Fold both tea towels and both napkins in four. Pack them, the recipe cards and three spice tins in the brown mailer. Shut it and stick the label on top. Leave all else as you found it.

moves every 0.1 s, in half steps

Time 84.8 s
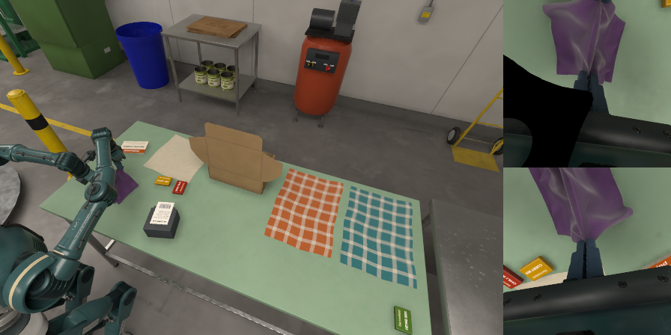C548 R343737455500600500413500550002e367693385 L331736433516595527586500450004e248682425

R496440478498522501500 L483440489499522503500
R496440478496522501500 L481438488497522503500
R496444476497522503500 L481442488497522503500
R498448475497522503500 L481448490497522503500
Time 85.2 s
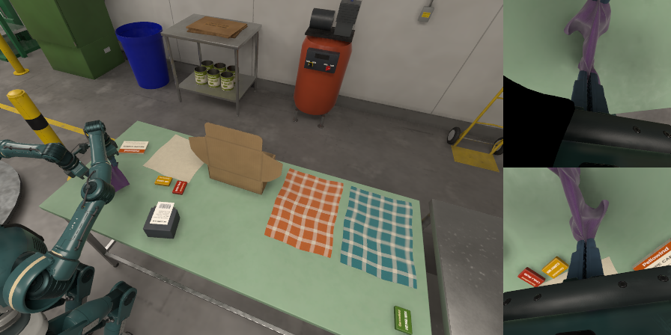C548 R342724451499600499422500563002e367686383 L327723431518596522577500436004e243679424

R499458473497526503500 L484460491499526503500e479488495
R499470473497530503500 L483468493499530503500e478494497
R500476470497534503500 L481476494497534503500e477500500
R501480468497536503500 L481482494497536503500
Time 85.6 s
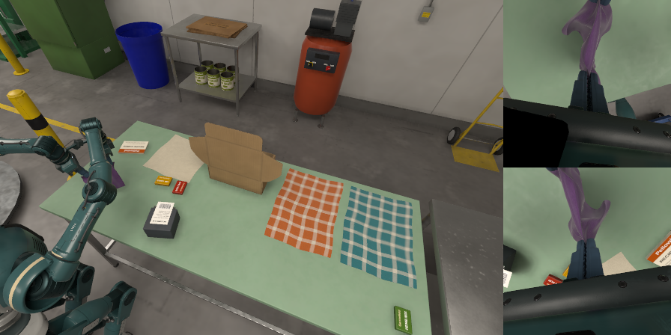C548 R342718445496600497438500579002e372682379 L323717429521596516561500421004e239677423

R503484467496536506500 L483484495499536503500
R501486468496536506500 L483486495499536503500
R501488466498538505500 L486488496497536503500
R499488466498538505500 L487490498498536505500
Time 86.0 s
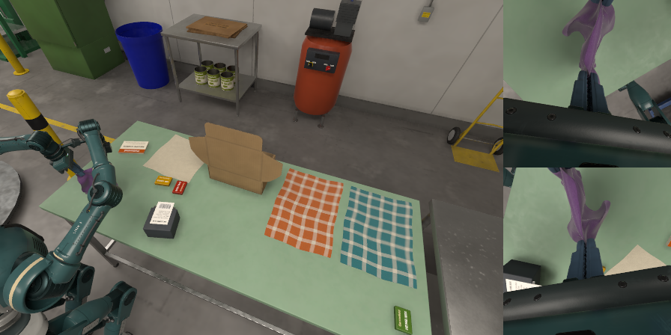C548 R343715438492600497462499592002e379681375 L320714428522597509538500408004e235679424

R499490466498536505500 L487490498499536504500
R497490467498536505500 L487492498499536504500
R495492468498536505500 L489492500499538503500
R495492468498538505500 L491494499499538503500e496504501
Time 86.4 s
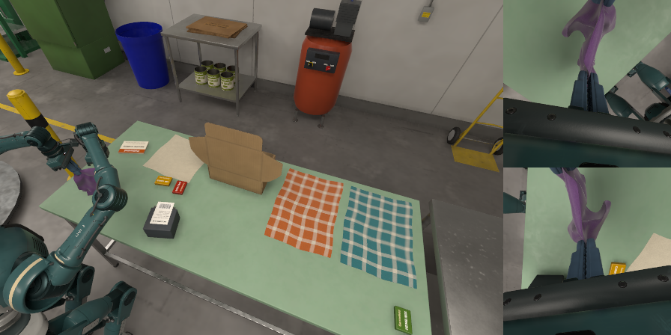C548 R342713431488599499487500599002e386679371 L317712428522598503512500401004e234681425

R494496466498538505500 L491494499499536503500
R492496467499536504500 L493494498501536504500
R492496467499536504500 L496496499501536504500
R491498467499536504500 L497498499501536504500
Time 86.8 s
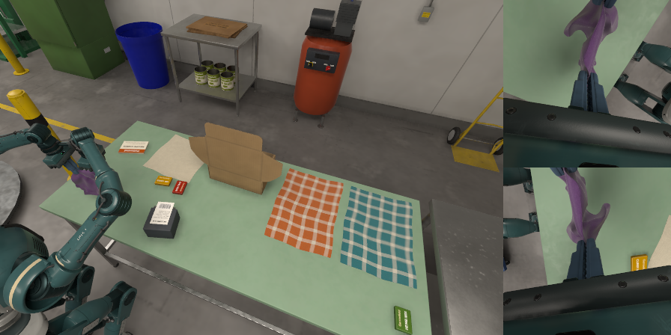C548 R341712424485599502514500599002e391677365 L316711428520598498486501401004e235682425

R491498469499534504500 L497498499499534504500
R493498473501530502500 L497498499501530504500
R493500479501524502500 L497500499501524502500
R495502485499518503500 L497500499501518502500
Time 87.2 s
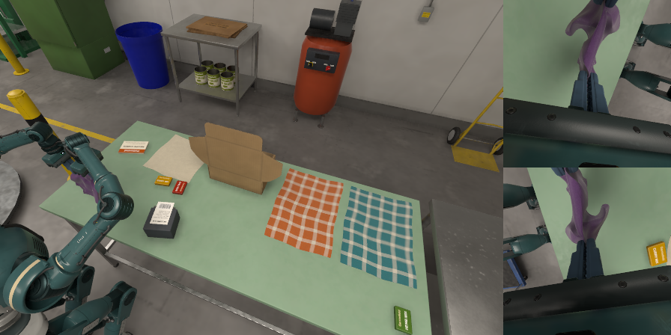C548 R339712419484599506533499594002e395676361 L316711427517598494467500406004e236684426

R497500492 L500500500
hold
hold
hold
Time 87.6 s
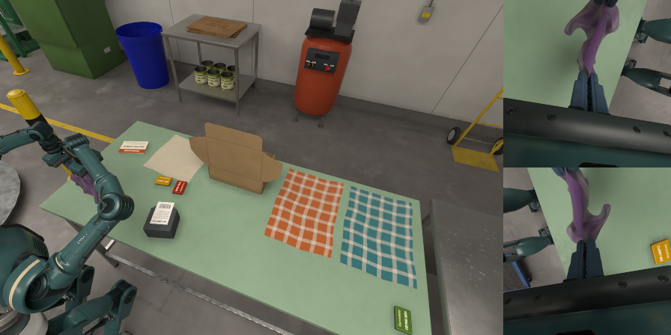C548 R339712419484598506535500594002e396676360 L316711427516598494464500407004e237684426

hold
hold
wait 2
B500501500
B499504500
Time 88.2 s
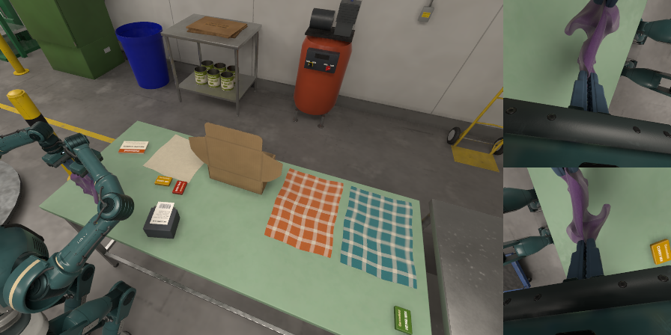C548 R339712419484598506535500594002e396676360 L315711427516599494464500407004e237684426

B499508500
B498513500
B498517501
B497521501
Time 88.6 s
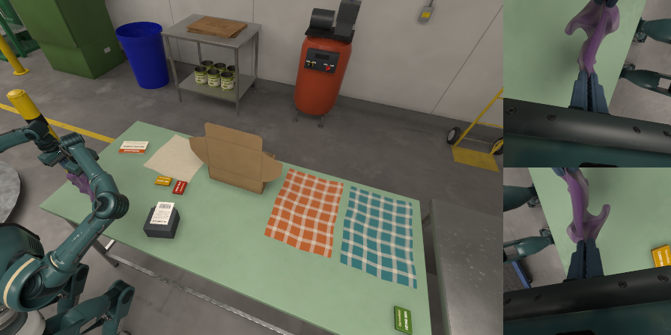C548 R333712420484598506535500594002e391676361 L310711429516599494465500406004e232684427

B496525501
B496529500
B496532501
B495535501
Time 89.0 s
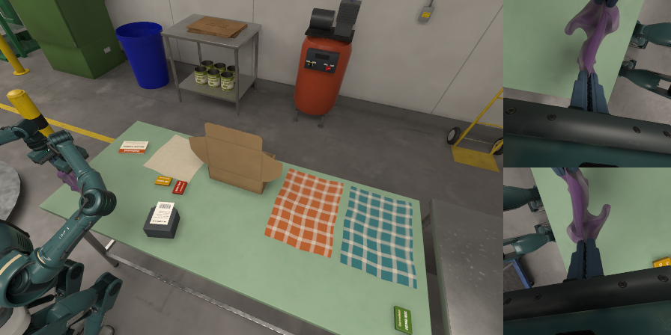C548 R321712423484598506535500594002e379676364 L297711432516599494465500406004e221684429

B494536501
B494538501
B495539501
B495540501
